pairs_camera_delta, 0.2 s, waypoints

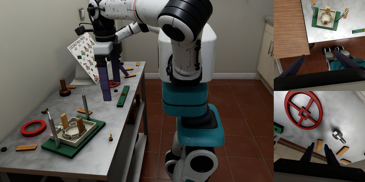R -79 -126 1564, 53 66 52, -31 -42 85, 45. L -84 -13 766, 7 88 46, 14 -47 87, 128. Base. Camera 641, -7 -88 -46

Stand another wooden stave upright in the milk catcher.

R: position x=+1 y=+11 z=+6 rotation rx=+0.0 ry=-0.1 rz=+0.1 | L: position x=+0 y=+0 z=+0 | base forward=+0 left=+0 turn_left=+0.0
